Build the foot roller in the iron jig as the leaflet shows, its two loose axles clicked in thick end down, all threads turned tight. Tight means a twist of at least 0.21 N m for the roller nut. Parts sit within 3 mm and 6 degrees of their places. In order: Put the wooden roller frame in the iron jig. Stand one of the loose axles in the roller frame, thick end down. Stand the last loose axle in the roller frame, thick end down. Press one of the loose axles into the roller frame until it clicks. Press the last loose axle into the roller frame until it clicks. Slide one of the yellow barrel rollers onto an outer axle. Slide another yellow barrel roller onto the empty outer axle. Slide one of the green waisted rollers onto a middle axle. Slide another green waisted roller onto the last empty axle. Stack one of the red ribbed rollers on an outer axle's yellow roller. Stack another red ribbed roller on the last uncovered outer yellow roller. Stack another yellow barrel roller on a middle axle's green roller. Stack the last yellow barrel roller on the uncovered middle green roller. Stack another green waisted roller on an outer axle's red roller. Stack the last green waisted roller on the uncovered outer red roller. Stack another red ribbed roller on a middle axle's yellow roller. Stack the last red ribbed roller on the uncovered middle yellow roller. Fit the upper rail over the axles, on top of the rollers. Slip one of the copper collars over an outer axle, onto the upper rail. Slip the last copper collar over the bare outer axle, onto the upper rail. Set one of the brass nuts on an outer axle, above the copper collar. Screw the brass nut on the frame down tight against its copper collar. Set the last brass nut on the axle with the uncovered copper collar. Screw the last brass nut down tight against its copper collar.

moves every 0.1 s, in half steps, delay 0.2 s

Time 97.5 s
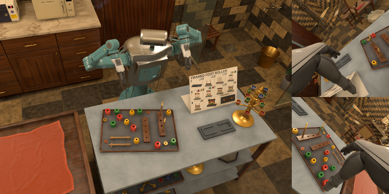C549 R477789539500600500539500408096t515488623i521606624m504606625e421794576 L581769558500600500461500592096t515512623i521394624m504394625e610763626

hold
R500496500 L498496501
R499486503e504494492 L499486503e499498491
R499474506e508486490 L499472506e497492488
R498462504e507474493 L499462506e492480491
R498454504499500498500e509466496 L498454504499500498500e485472496
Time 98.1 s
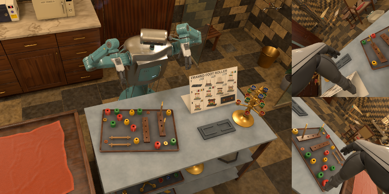C549 R477785540500600500539500408096t515488623i521606624m504606625e422792575 L581764559500600500461500592096t515512623i521394624m504394625e610762624

R498446501e513460494 L498446501e476468497
R500448500e514458496 L500448500e476466497
R500456500e508458502 L500456500e484466501
R500456500e507458503 L500456500e483464504
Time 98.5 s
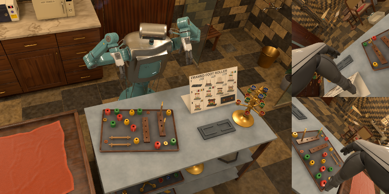C549 R476774540501600500539499408096t515488623i521606624m504606625e425784574 L581754560500600499461501592096t515512623i521394624m504394625e605755624

R500456500e505458504 L500456500e482462505
R500458500e505458504 L499458498e483464504
R500458500e503458505 L499458498e484464506
R502458499e503458505 L502458499e484462506
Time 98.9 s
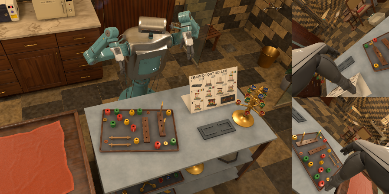C549 R476765540501600500539499408096t515488623i521606624m504606625e426775575 L581745560500600499461501592096t515512623i521394624m504394625e601747625

R502458499e503458505 L502460499e484464506
R502460499e503460505 L499460498e484464506
R499460498e503460505 L501460497e483462504
R499458498e503458505 L501456497e480460506
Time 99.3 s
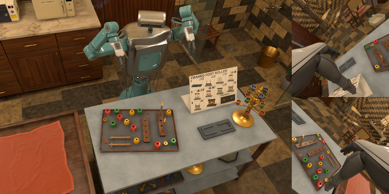C549 R476756540501600500539499408096t515488623i521606624m504606625e427766576 L581736560500600500461501592096t515512623i521394624m504394625e598739626

R501458497e504458507 L501458497e481462503
R503460498e505458504 L501460497e481462503
R503464498501500502500e503462505 L501466497e484468501
R501474497e499468506 L502474496500500500500e494476499
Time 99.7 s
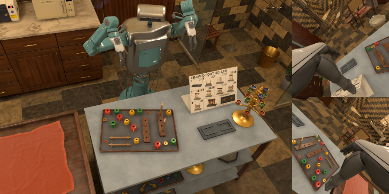C549 R477747540501600500539499408096t515488623i521606624m504606625e427757577 L581727559500600500461501592096t515512623i521394624m504394625e593731627

R501486497e498480504 L502486496e498488494
R501496497 L501496497e498498494
hold
hold
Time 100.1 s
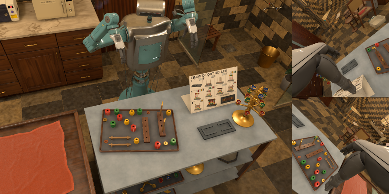C549 R477743539500600500539500408096t515488623i521606624m504606625e427752578 L581723558500600500461500592096t515512623i521394624m504394625e592728626

hold
hold
B500500499
L502500499501500502500 B501500494
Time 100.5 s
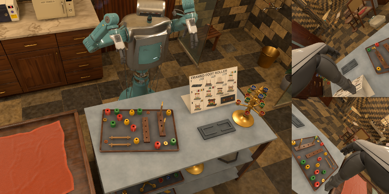C549 R477743539500600500539500408096t515488623i521606624m504606625e427752578 L581723558500600500461501592096t515512623i521394624m504394625e592728626

B503499485
L498500501500500500500 B505498476
L497500499 B507497467
B509496459
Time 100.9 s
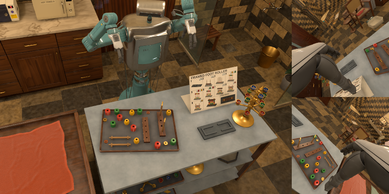C549 R471743540500600500535500406096t515488623i521606624m504606625e423752580 L576723555500600500465500594096t515512623i521394624m504394625e590728622

B510496452
B511496445
B512495439
B513494434
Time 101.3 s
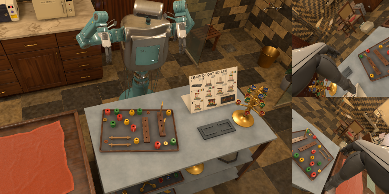C549 R448743544500600500518500402096t515488623i521606624m504606625e410752590 L555723541500600500482500598096t515512623i521394624m504394625e581728607

B514494429
B515493426
B515493423
B516493421
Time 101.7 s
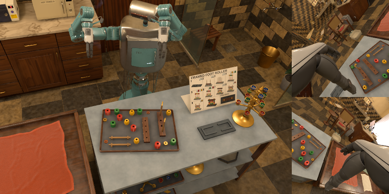C549 R420743555500600500496500400096t515488623i521606624m504606625e394752609 L523723529500600500504500600096t515512623i521394624m504394625e564728588

B516493420
B516493421
B515493422
B515493424
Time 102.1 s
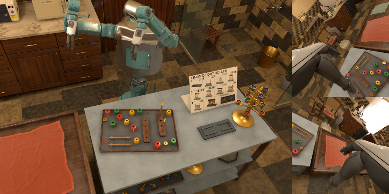C549 R393743575500600500472500404096t515488623i521606624m504606625e380752634 L486723524500600500528500596096t515512623i521394624m504394625e540728571

B515494427
B514494431
B513494436
B511495442
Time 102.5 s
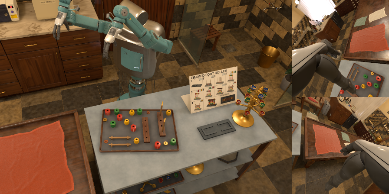C549 R373743598500600500451500413096t515488623i521606624m504606625e374752659 L452723528500600500549500587096t515512623i521394624m504394625e515728562

B510496449
B509497456
B508497463
B506497471
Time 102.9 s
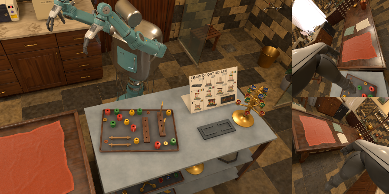C549 R363743615500600500440500420096t515488623i521606624m504606625e372752677 L433723534500600500561500580096t515512623i521394624m504394625e497728558

B504498480
B502499489
hold
hold
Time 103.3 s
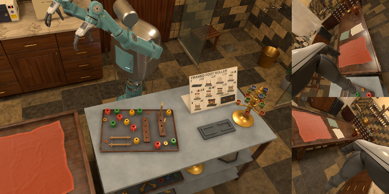C549 R359743624500600500434500425096t515488623i521606624m504606625e373752685 L423723538500600500566500575096t515512623i521394624m504394625e489728558

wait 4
Li501500500m501500500
Li502500500
Lm502500500
Li502500500
hold
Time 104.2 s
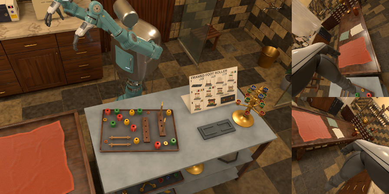C549 R360743623500600500434500425096t515488623i521606624m504606625e373752685 L423723538500600500566500575096t515512623i523395624m506394625e489728558

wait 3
L501500497
L503502491500502500500
L508504480502504499500
L513508469503506501500
L520512458503510501500
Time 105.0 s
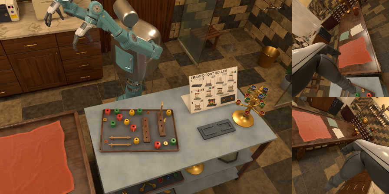C549 R360743624500600500434500425096t515488623i521606624m504606625e373752685 L424724537500600500566500575096t515512623i524395624m506394625e489728557

L525516444504512499500e530514458
L532522436504514499500e537516451
L540528427503516501500e540526442
L548536420503516501500e548534439
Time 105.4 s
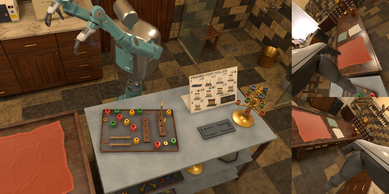C549 R360743623500600500434500425096t515488623i521606624m504606625e373752685 L428726527500600503572498570096t515512623i524395624m506394625e495731548

L556542414506518501500e555536439
L565550413504520499500e561542440
L574558412503520501500e571546441
L582566414501520502500e585552443
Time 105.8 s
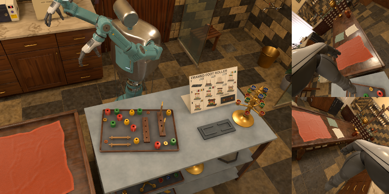C549 R359743623500600500434500425096t515488623i521606624m504606625e373752685 L439735510500600506580496559096t515512623i524395624m506394625e506739534

L591572417501520502500e589556450
L600580423500520500500e596562460
L607584433500520500500e603562470
L614588443500520500500e609560480
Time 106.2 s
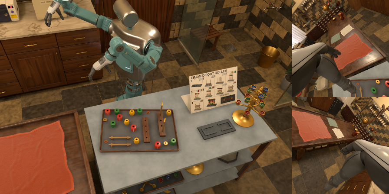C549 R360743623500600500434500425096t515488623i521606624m504606625e373753685 L460752490501600506589497545096t515512623i524395624m506394625e526752523

L619588454500520500500e611556493
L622590467500518500500e615552507
L623586478498518501500e612548516
L623582493498518501500e611544529
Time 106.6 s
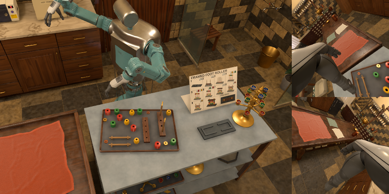C549 R360743623500600500434500425096t515488623i521606624m504606625e373752685 L482768480501600505594497533096t515512623i524395624m506394625e550764521

L621576505500516500500e605534538
L618570515499514498500e603522549
L612564524497512499500
L603554532498512501500
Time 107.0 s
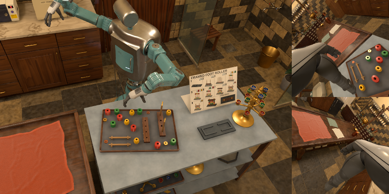C549 R360743623500600500434500425096t515488623i521606624m504606625e373752685 L508786479501600504598498521096t515512623i524395624m506394625e573771530

L597546536500510500500
L587538540500508500500
L578532541500508500500
L568526541498506501500
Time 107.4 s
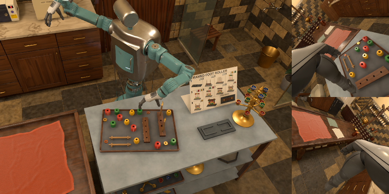C549 R360743623500600500434500425096t515488623i521606624m504606625e373752685 L530797486501600502599499513096t515512623i524395624m506394625e590772544

L558520540498506501500e541484557
L550514539e533480553
L542510534500502500500e526482545
L533508528500502500500e519488535
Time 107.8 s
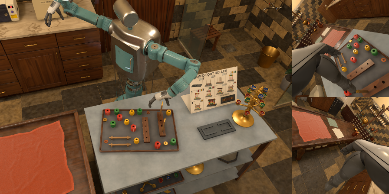C549 R360743623500600500434500425096t515488623i521606624m504606625e373752685 L544802495500600501600500508096t515512623i524395624m506394625e600769556

L526506521500502500500e513490527
L517504515e508490519
L511502509e506492516
hold
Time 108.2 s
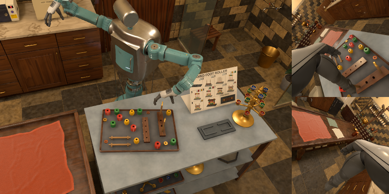C549 R360743623500600500434500425096t515488623i521606624m504606625e373752685 L551804501500600500600500507096t515512623i524395624m506394625e603767563

hold
hold
L500516500t500497501i500507501m500504500
L500536500t500491501i500512501m500509500
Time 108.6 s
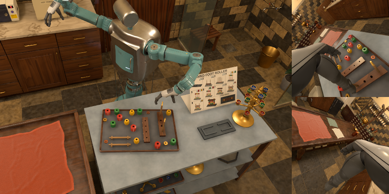C549 R360743623500600500434500425096t515488623i521606624m504606625e373752685 L552804501500600500600500507096t515512623i524395624m506394625e603766564

L501564502t500489501i500514501m500512500
L501588502t500488500i500512500m500512500
L501604502t500489500i500510500m500512500
L501608502t500490500i500504500m500510500
